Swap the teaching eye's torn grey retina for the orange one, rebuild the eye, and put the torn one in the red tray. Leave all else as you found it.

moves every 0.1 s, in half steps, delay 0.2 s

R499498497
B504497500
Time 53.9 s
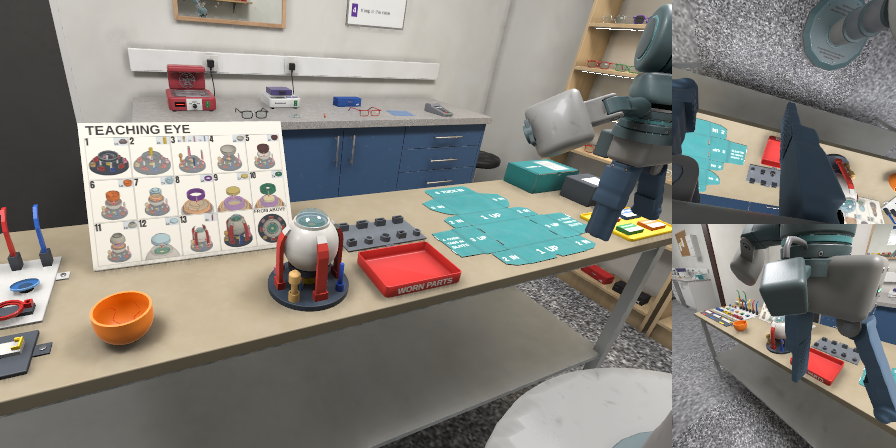C527 R603562376500600499409500458090e580424319

B513491500
B525482500
B535474500
B543469500
B547466500
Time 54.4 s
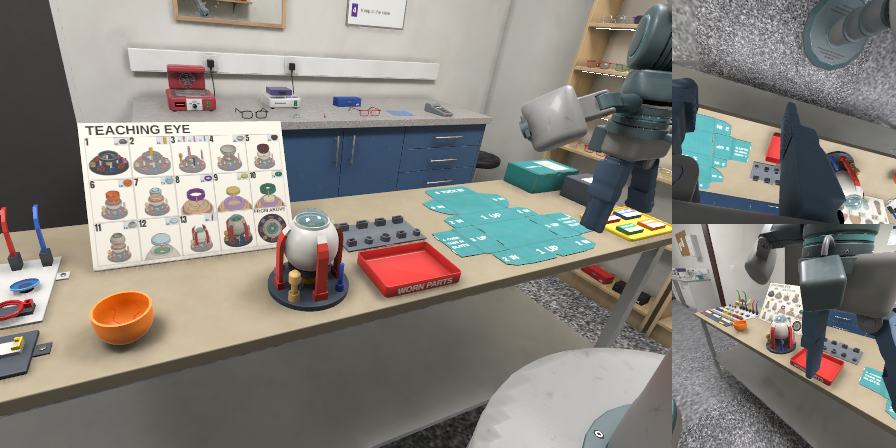C527 R605562387500600500409500458090e582424330

B546467500
B541470500
B534476499
B523483499
B510492500
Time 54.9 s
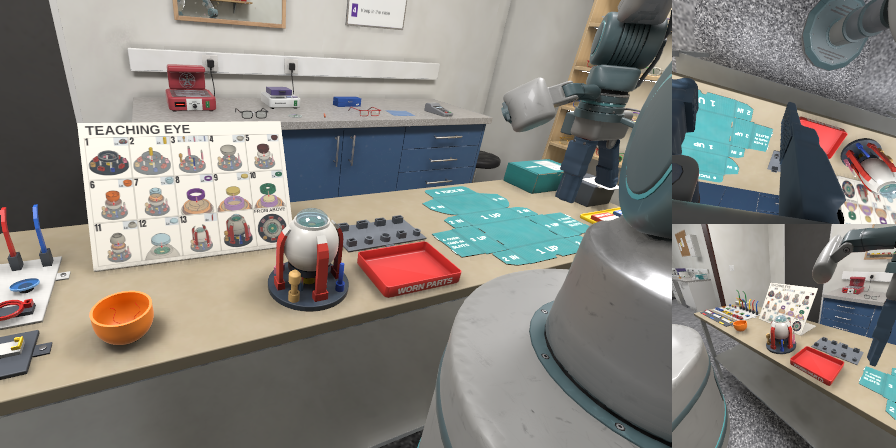C527 R611562415500600499409499458090e588424357

hold
hold
hold
hold
hold
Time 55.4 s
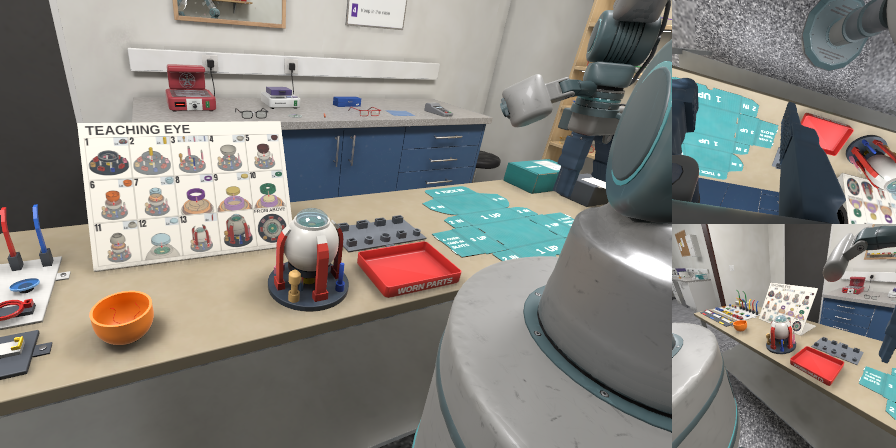C527 R611562417500600500409500458090e588424360

hold
R499496495
hold
hold
R489498496500504500488
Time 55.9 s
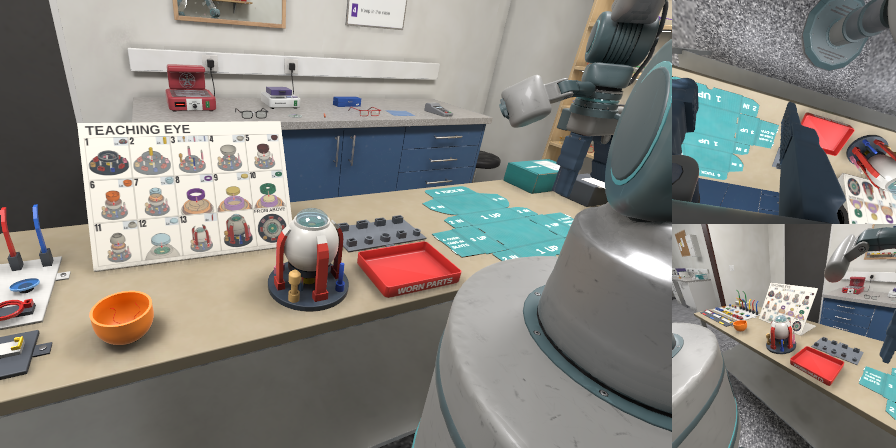C527 R611562417500600499409499458090e588424361

R472498493500510500476
R443500490500518500500
R417502487500526500485
R400506486502532501500
R394508487502534501488
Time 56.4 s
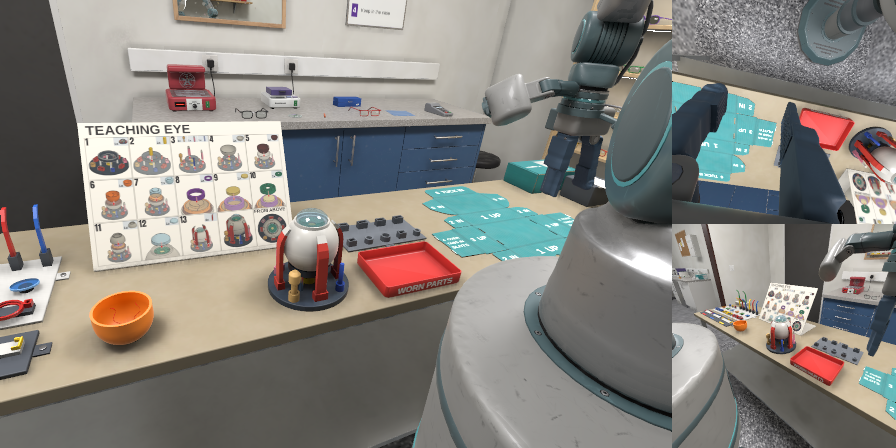C527 R600562416500600499405500470054e583422360

R391506488502536501500
R391506488501536503488
R391506488501536503500
R390504490501534503500
R390504490501534503500
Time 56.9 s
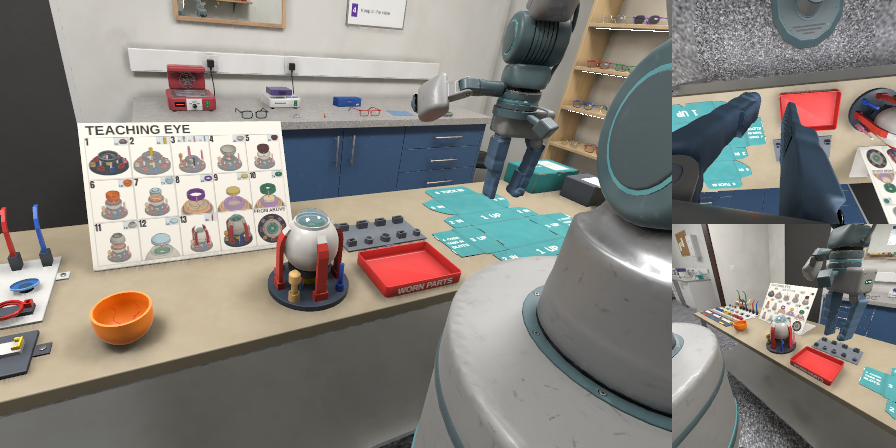C527 R572565414500600500400500503030e570421360

R390504490501536503500
R390502490501536503500
R390502490501536503500
R390502490501536503500
R389504492499534502500
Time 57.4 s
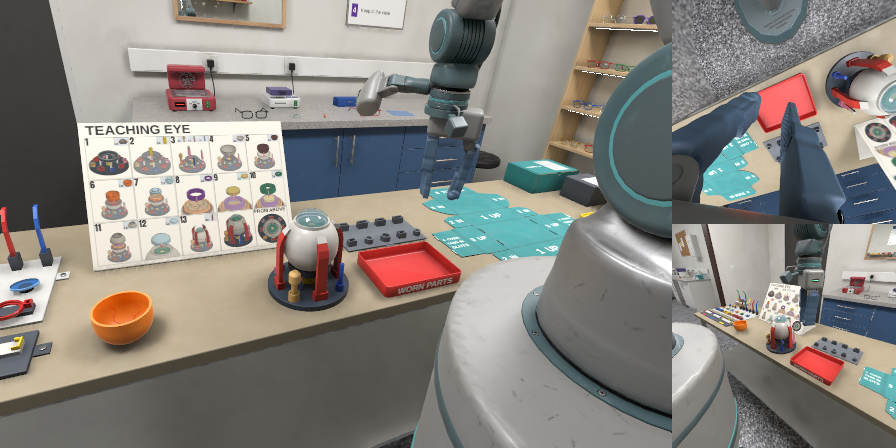C527 R543566412500600500406500535030e556422360

R390502494499534502500
R390502494501536503500
R391502493501536503500
R391504493501536503500
R392504495501536503500
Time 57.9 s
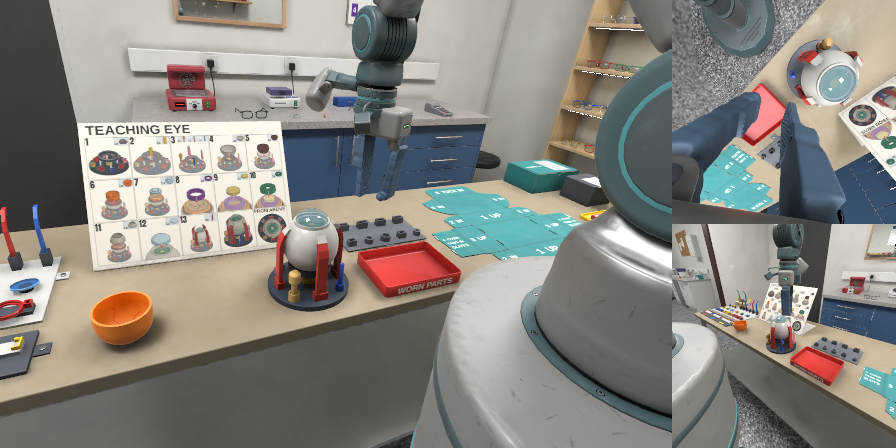C527 R511568411500600500425500567030e541426361

R392506495501534503500
R395508495499534502500
R399512495500534500500
R419516497502528501500
R444520498501520503500
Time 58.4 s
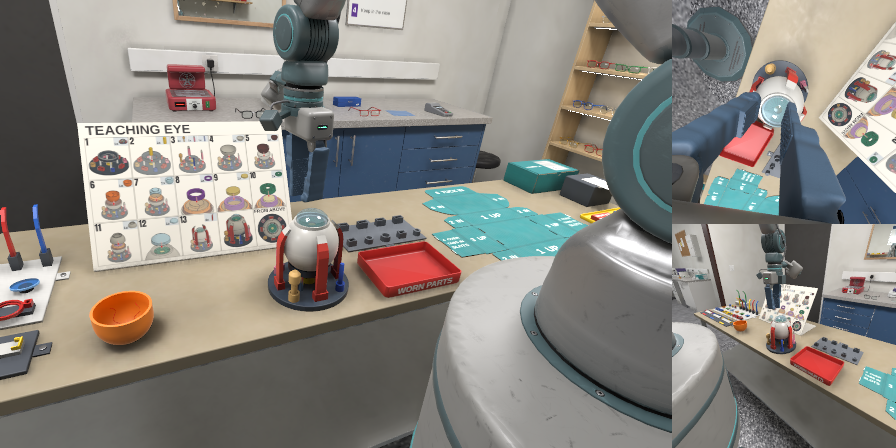C527 R485570411501600500448501585030e525433362

R478520499501514503500
R500516500501510503500
R507508500
hold
R503498499500500500500
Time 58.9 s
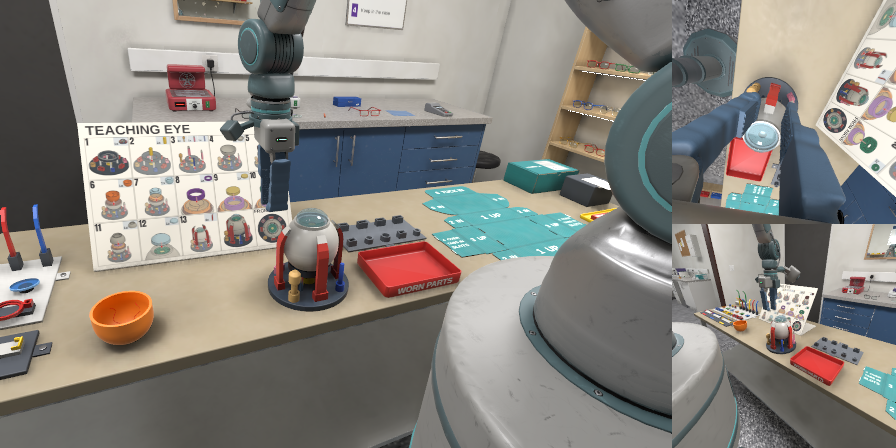C527 R478575411500600500459500591030e520438364

hold
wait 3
R505496499
hold
R504496498
R504496498
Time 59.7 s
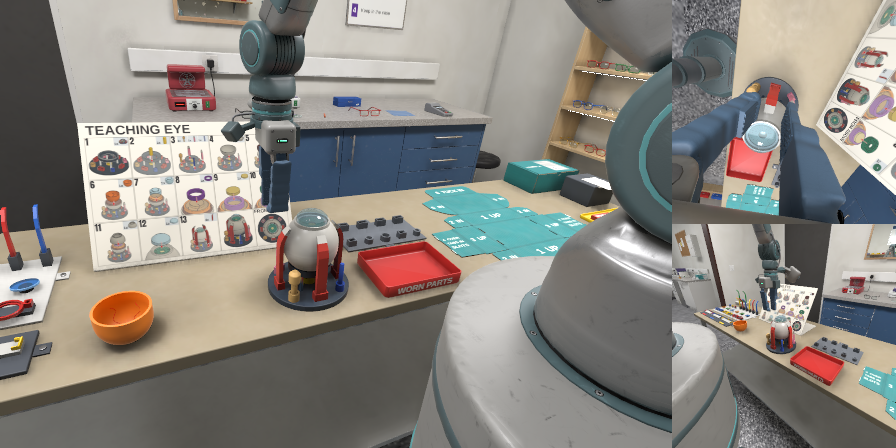C527 R478575411500600500459500591030e520438364

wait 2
R504506498
R503516495
R504526493497500501500
R504534493
R505550496
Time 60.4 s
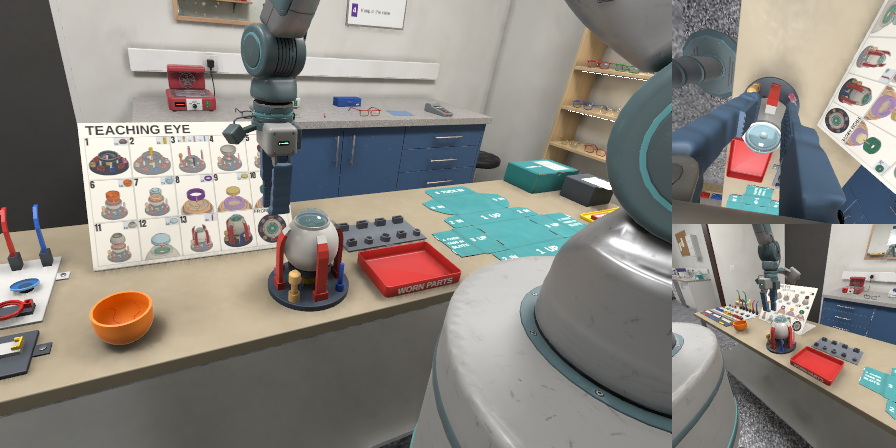C527 R478578410500600500459500591030e519439365

R504564498
R501562498
R501552498
R502536497
R505524496
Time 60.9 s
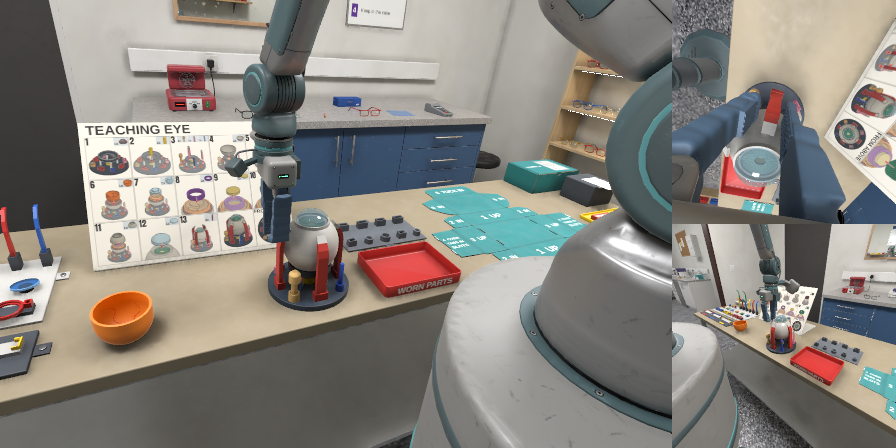C527 R478593409500600499459501591030e514449371

R505514496
R504506498
hold
R504498498
R504498498500500500482
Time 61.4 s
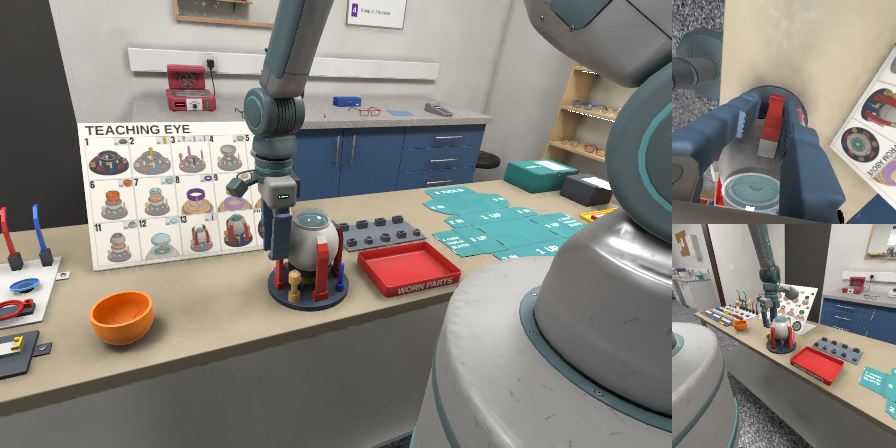C527 R479598409500600499459501591030e513451373

hold
hold
hold
hold
hold
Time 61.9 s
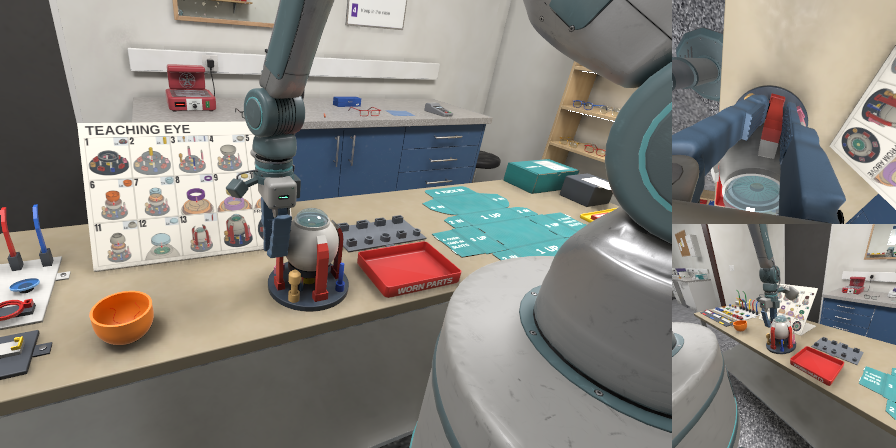C527 R479598408500600499459501591019e513451372

hold
R501498498500500500490
hold
hold
R503498499
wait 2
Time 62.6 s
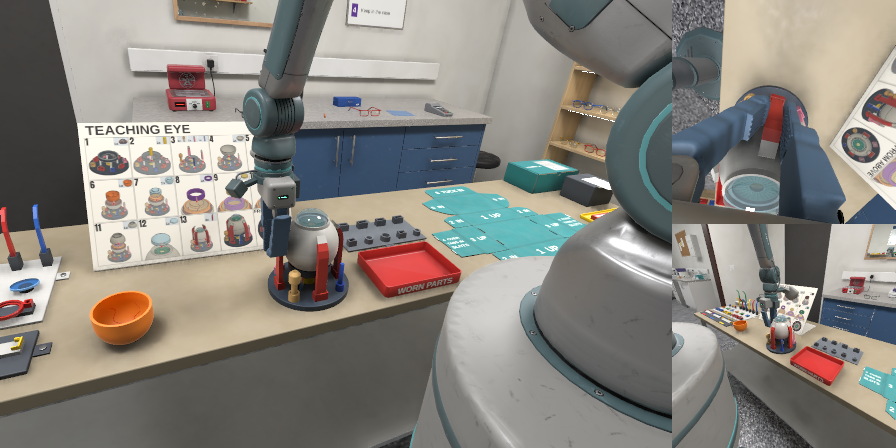C527 R479598408500600499459501591019e512451372

R503482499
R503466499
R501454498500498500500
R498448499500494500500
R484438504500484500500
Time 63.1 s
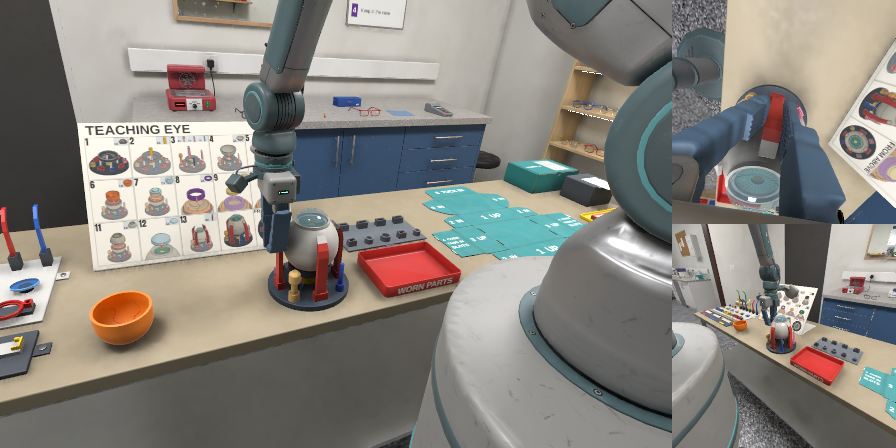C527 R479594409500600499459501591019e514447370

R471432514500474500500
R472430528500468500500
R480430542502464501500
R498438556502464501500
R514446564500464500500
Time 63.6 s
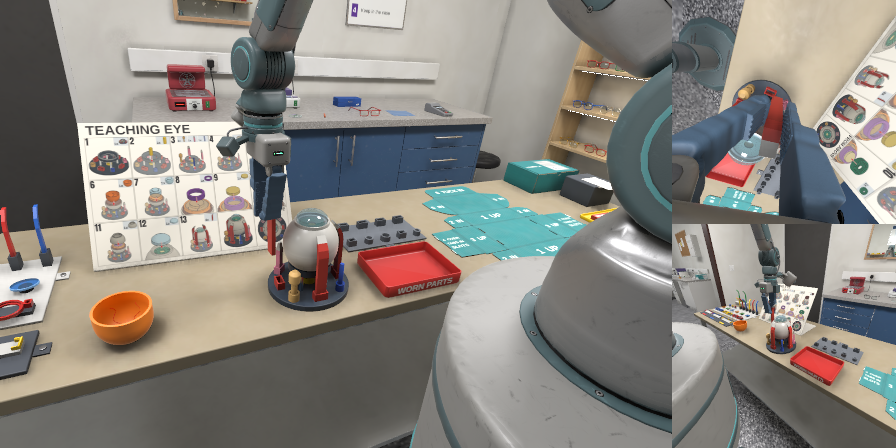C527 R473576414500600500438500578019e518441366

R529458570499464502500
R537470572501464503500
R544480572502462501500
R551488568501462498500
R555496569501464498500
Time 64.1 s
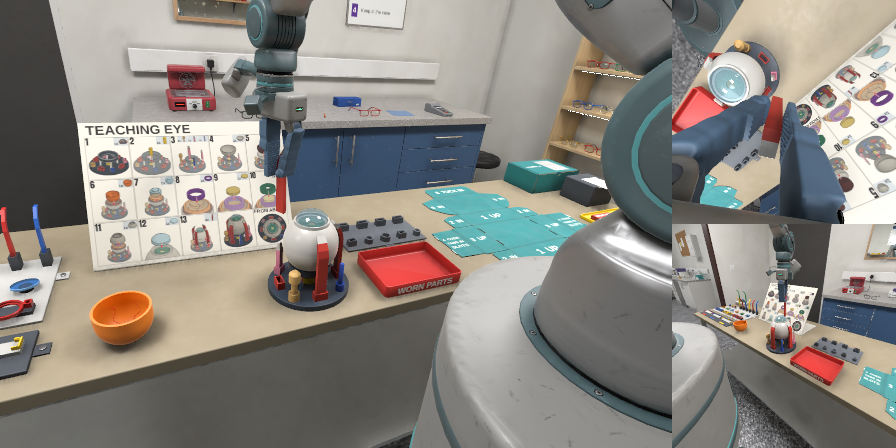C527 R478567431499600499417500556019e524442372

R556502567502464501500
R557506565502464501500
R559512562502464501500
R558520559500462500500
R558524556500462500500
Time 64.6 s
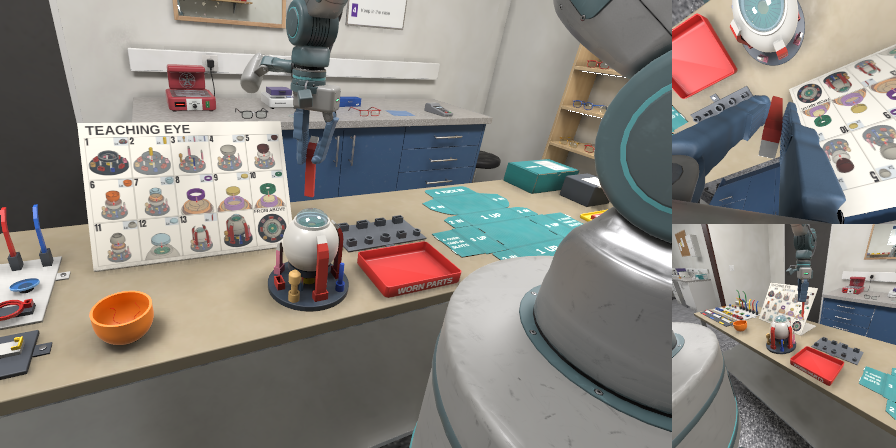C527 R494568451499600499402499521019e532447382

R556532555502464501500
R555538553502464501500
R552548546501464498500
R544556539501464498500
R532566528502464501500
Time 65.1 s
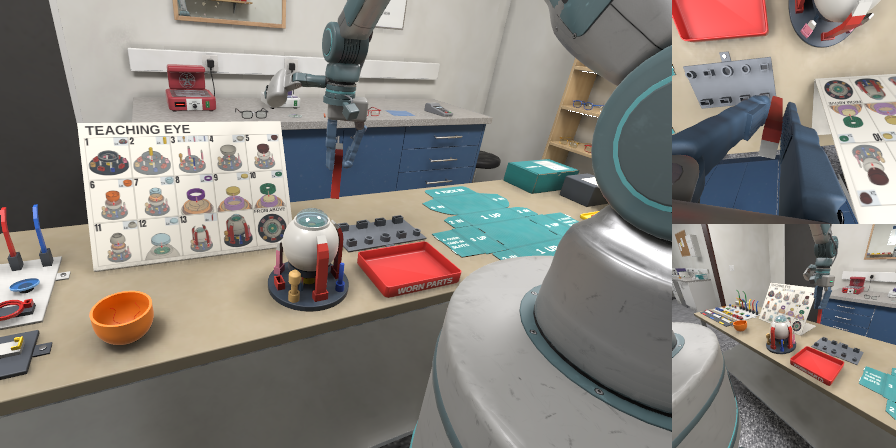C527 R508576465499600499401499489019e538458393

R522566517502466501500
R510552506503476499500
R501534498501484498500
R498514496
hold
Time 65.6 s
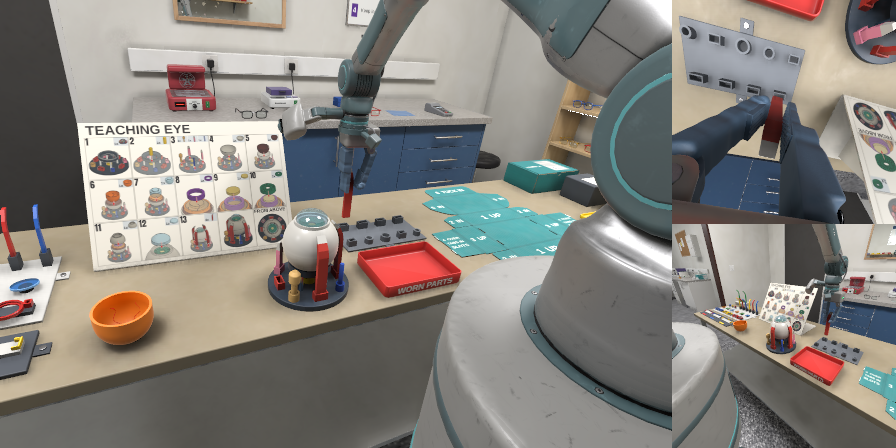C527 R515593470499600499408499462019e539469399

hold
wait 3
R498498496
hold
hold
hold
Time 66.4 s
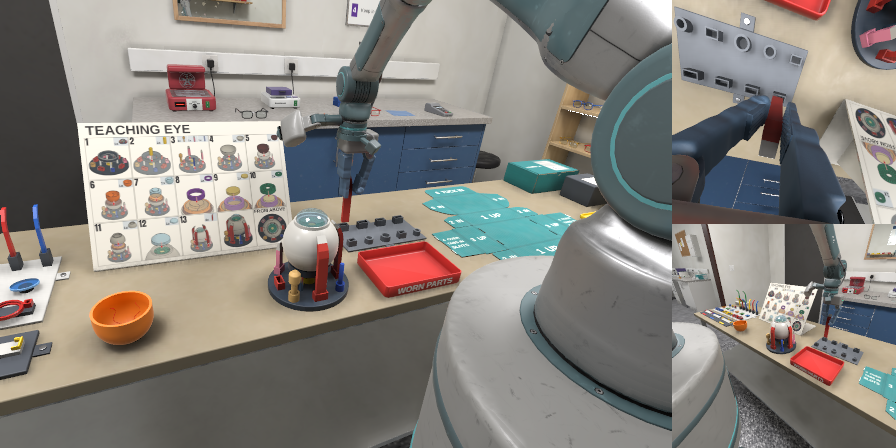C527 R514594470500600499408499460019e539469399

R499500497502498501500
R498506496
R498514496500498500500
R499520497
R501518498
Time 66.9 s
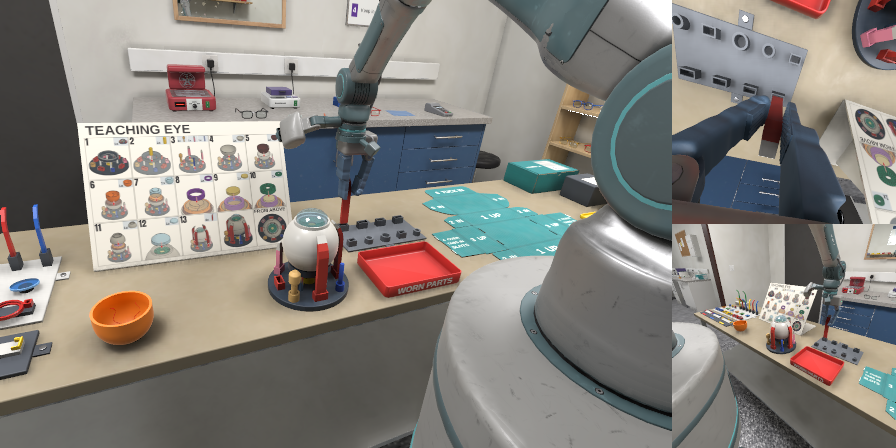C527 R514596470499600499409499459019e538470400

R499514497
R501508498
R501504498500500500511
hold
R500498496
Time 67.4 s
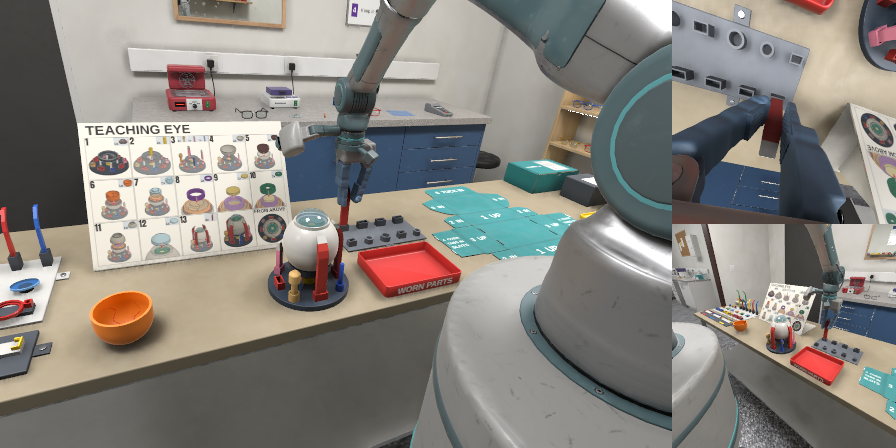C527 R514600470499600499409499459019e538473401

hold
hold
hold
hold
hold
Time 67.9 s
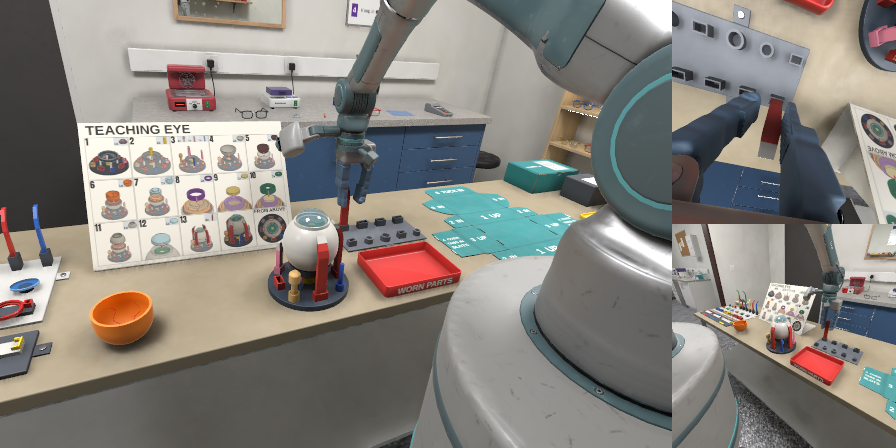C527 R514600470499600499409499459030e538473401

hold
hold
R498484496
R496464495
R496434495
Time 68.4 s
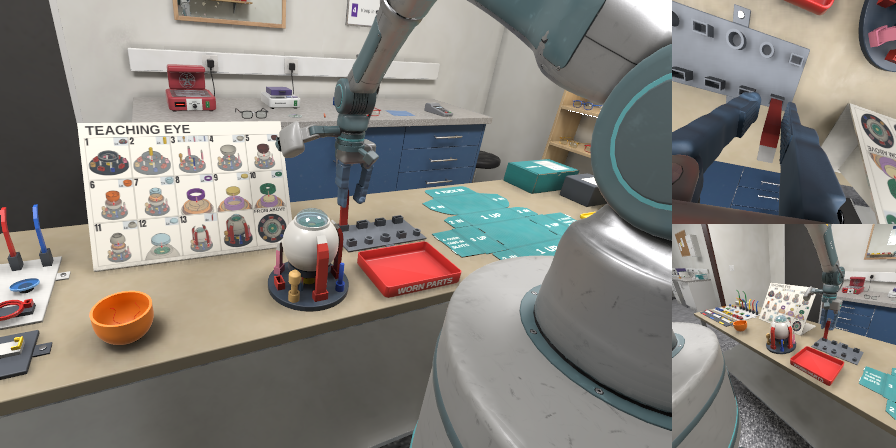C527 R513598470499600499409499459030e538472401

R500414496502498501500
R503414490500488500500
R503426483500476500500
R503446471500468500500
R504462461500464500500
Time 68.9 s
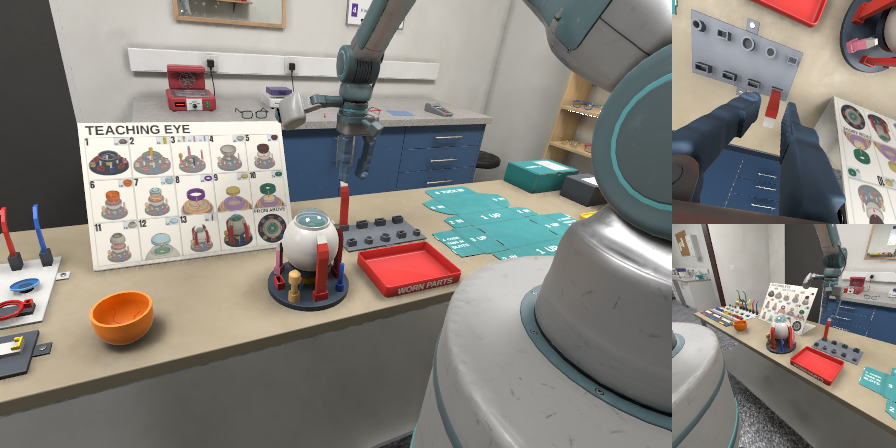C527 R513580468499600500413499451030e540459394

R504472454498464499500
R503476451498464499500
R502480448501464498500
R502480448500464500500
R502482448500464500500
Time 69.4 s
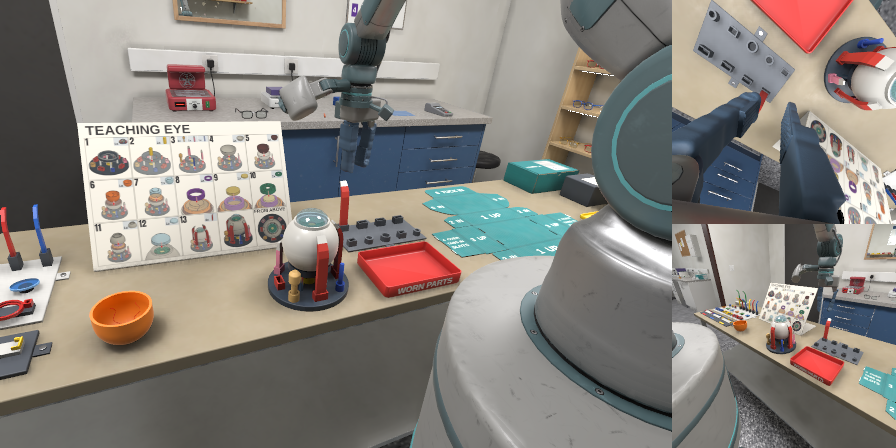C527 R514573457500600500434500425030e540447386

R502484448498464499500
R503486446498464499500
R503488446498464499500
R503488446500464500500
R501490445500464500500
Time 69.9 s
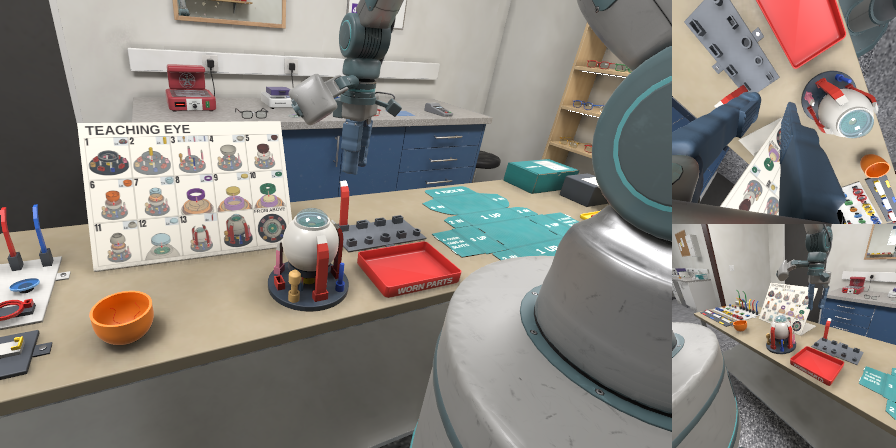C527 R514569443500600500464500407030e541439378

R501492445500464500500
R501494445498464499500
R502496448498464499500
R502500448500464500500
R500506447500464500500
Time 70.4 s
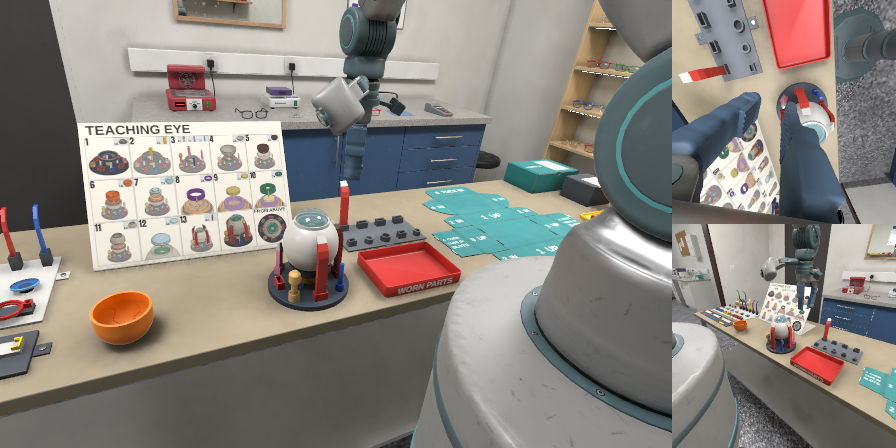C527 R514568429500600500497500400030e541432370

R502514448498464499500
R502526460498464499500
R503534471499464502500
R502534485499470502500
R502526497500480500500
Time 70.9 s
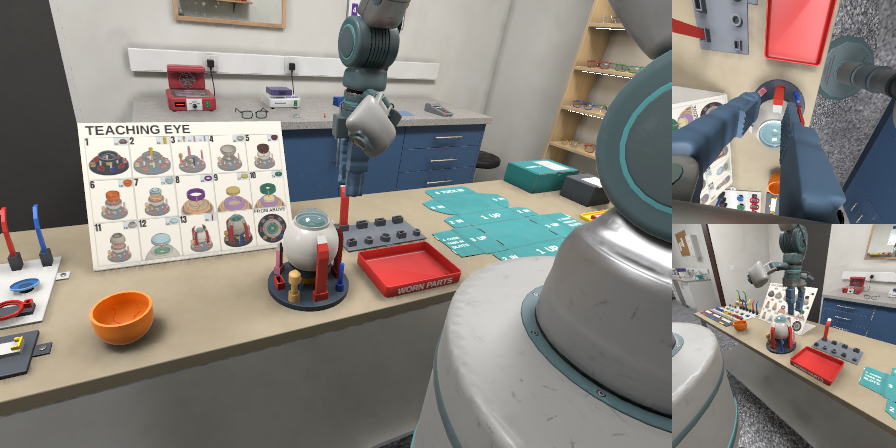C527 R514573418500600500531500405030e540431368

R501516498500490500500
R501504498500496500500
hold
hold
R500512500501500498500
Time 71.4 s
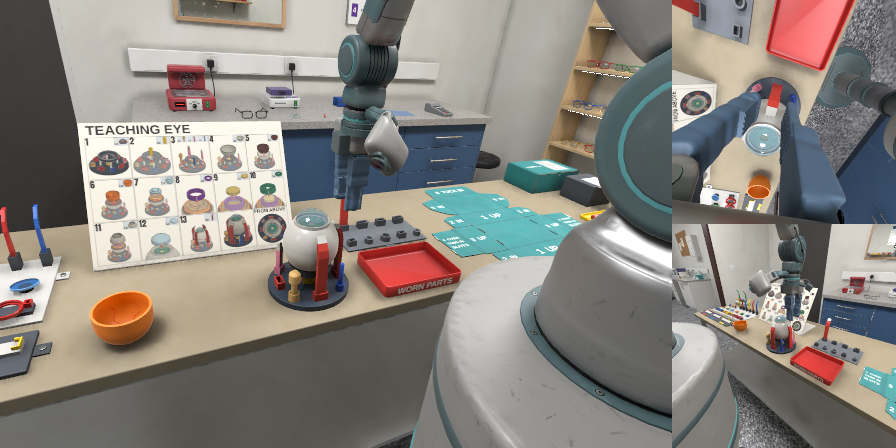C527 R514577417500600499541500409030e539433370

R499528502
R499548502501500498500
R502558501
R501560498
R501554498
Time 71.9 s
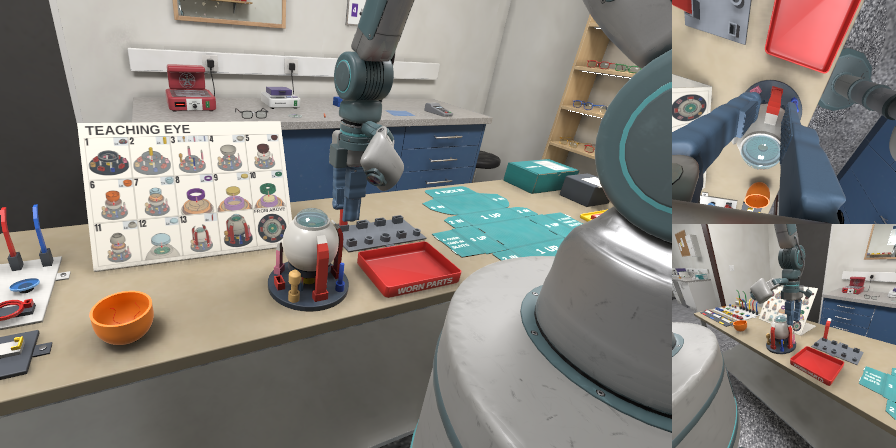C527 R514587418501600500541499409030e535439376

R501542498
R502530501
R501516503
R500508500
R500500500
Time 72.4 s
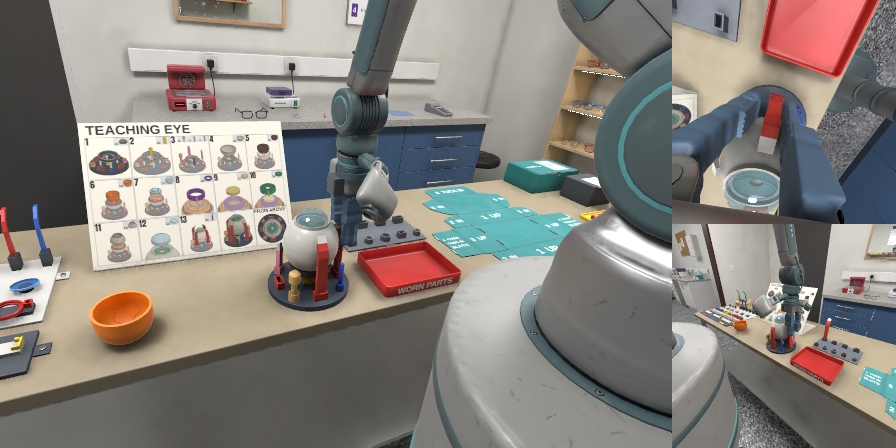C527 R514598419501600500541499409030e533446382

hold
R501498498500500500482
R501498498
hold
hold
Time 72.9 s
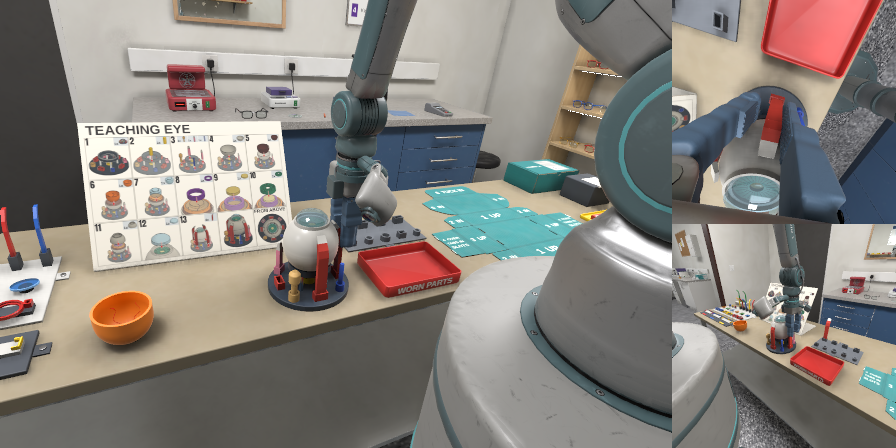C527 R514598419501600500541499409020e532447382

hold
hold
hold
R501498498500500500490
hold
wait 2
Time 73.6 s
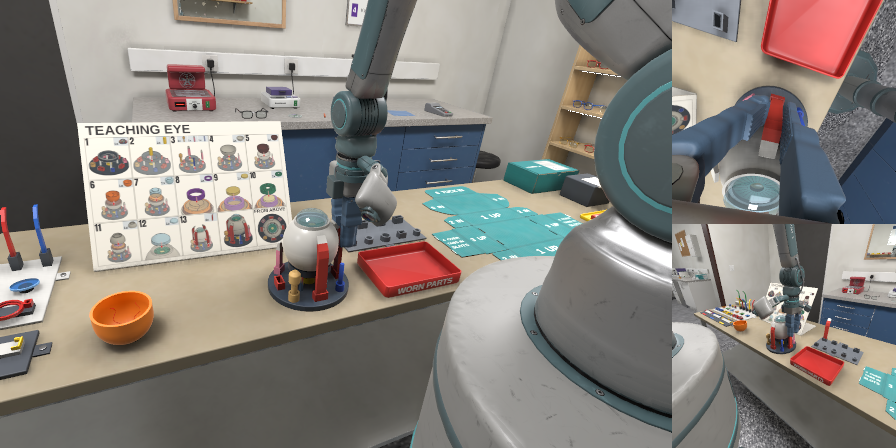C527 R514598419501600500541499409019e532447382

hold
R501482498
R501464498500502500500
R502446501500508500500
R502438508500514500500
R505446524500524500500
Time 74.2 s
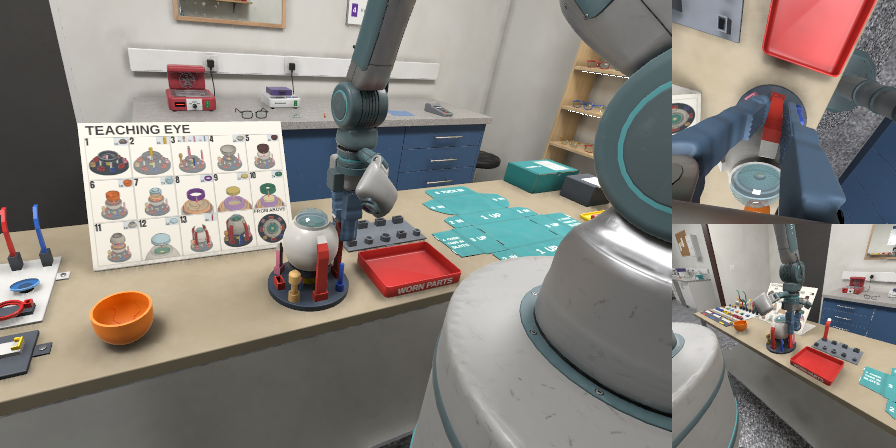C527 R514592419501600500539499408019e534442379

R507464541500534500500
R509482552500538500500
R510490554502538501500
R510494554502538501500
R511494553502538501500
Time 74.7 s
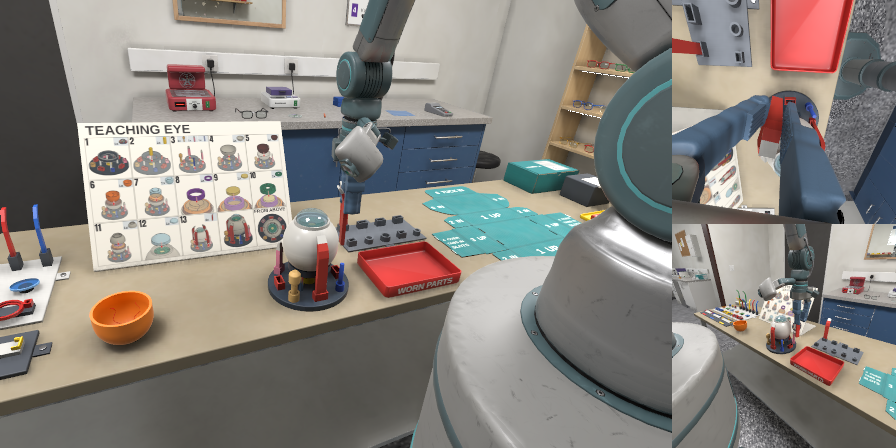C527 R516584430501600499510499400019e538441379

R513496554502538501500
R513496554500538500500
R512496555500538500500
R511498553502538501500
R511498553502538501500
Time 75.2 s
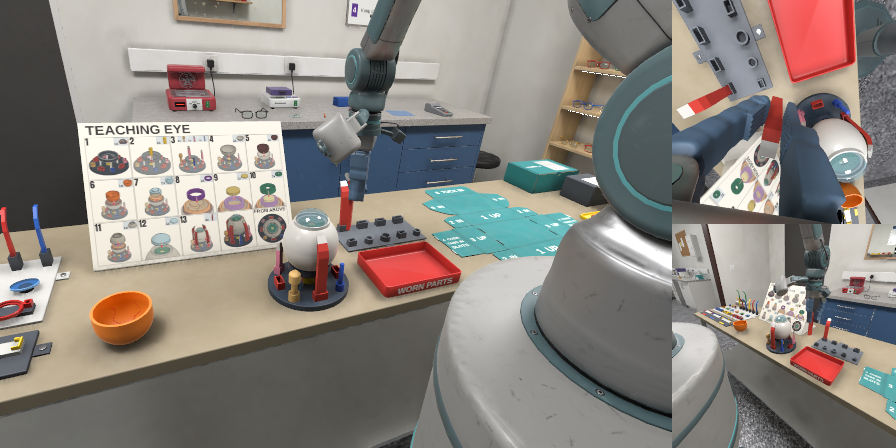C527 R519583445501600498474498403019e541447386

R513498554502536501500
R513498554503536499500
R514500552503538499500
R514500552500538500500
R513502554502538501500
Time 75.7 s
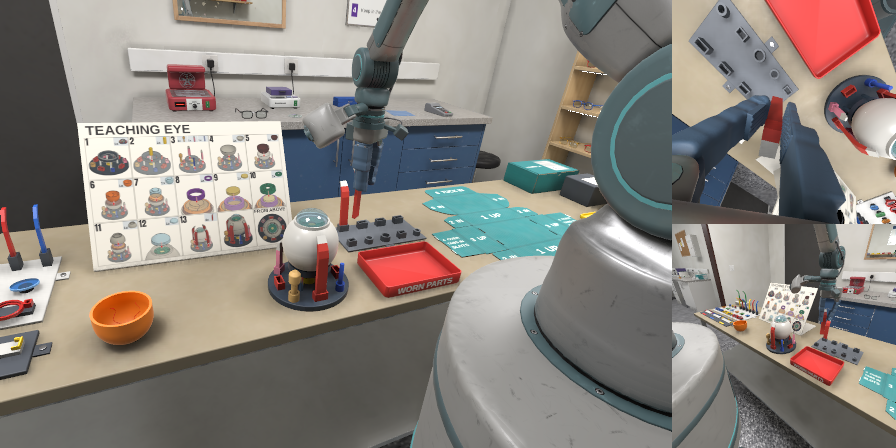C527 R523584460500600499442499419019e543454392

R514508552502538501500
R513512549502538501500
R510522543502538501500
R509532533503536499500
R505536515501530498500
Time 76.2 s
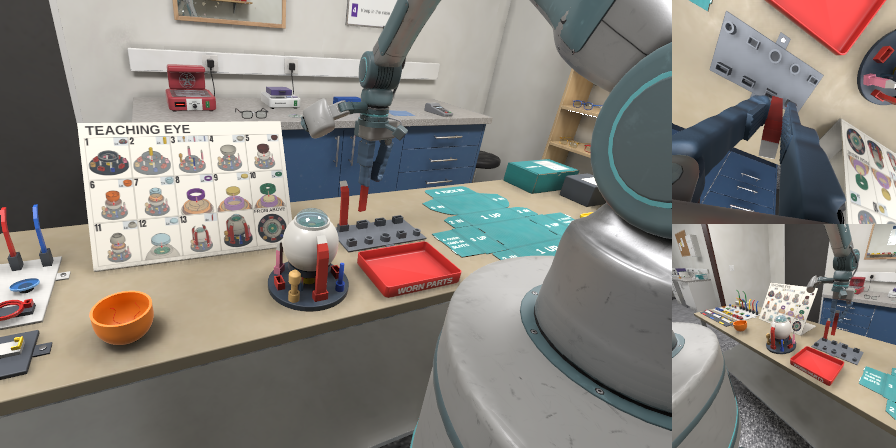C527 R526588475499600499415499448019e546465400

R499528502502522501500
R498514496502512501500
R499502495
hold
hold
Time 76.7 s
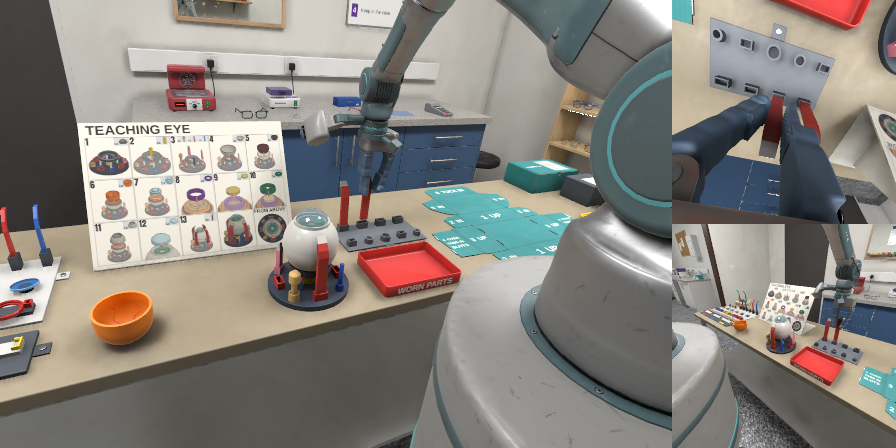C527 R527594476499600499408499460019e546470402

R499500497
R498506496500498500500
R498514496
R499518497
R499518497
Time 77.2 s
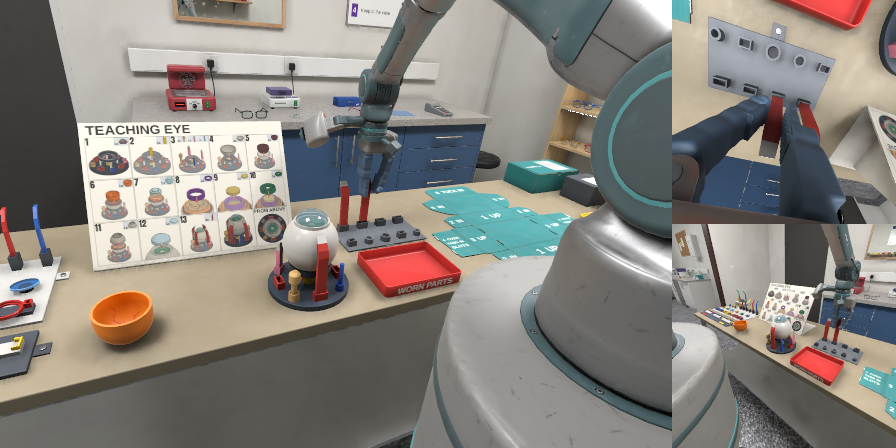C527 R526596476499600499409499459019e545472403

R500514496
R500510496
R499504497500500500511
R499500497
hold
